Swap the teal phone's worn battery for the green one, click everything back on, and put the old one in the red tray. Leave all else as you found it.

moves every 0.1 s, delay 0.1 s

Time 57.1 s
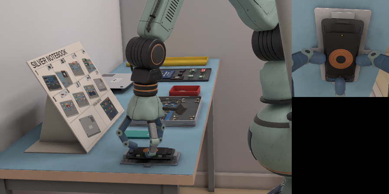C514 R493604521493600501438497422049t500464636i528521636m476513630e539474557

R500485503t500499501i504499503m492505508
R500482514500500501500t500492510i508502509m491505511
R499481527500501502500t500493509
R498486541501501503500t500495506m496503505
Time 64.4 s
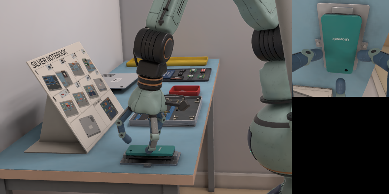C514 R492598521484598509438497422058t500461642i532519640m470517637e543472556

R501503501498501502500t500510492i491494495m507496497
R501503501498501503500t500502496i498498498
R500503502499501504500i497498499
R501503501498501504500t500501500
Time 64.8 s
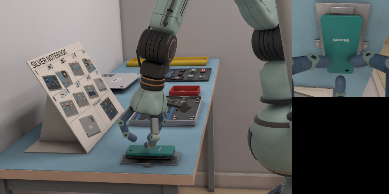C514 R493599521480598507437493423036t500474633i523513633m478513633e544471557

R501503500498501503500t500494503i496498499m503498499
R501503500498501503500t500502500i499499500m500499500
R500503500499501502500
R500502500499501502500m499501500
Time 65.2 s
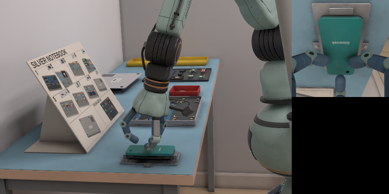C514 R493601522476597505436488424034t500473634i521512632m480511632e545471557

R500501500
hold
hold
R500503500
R500506500
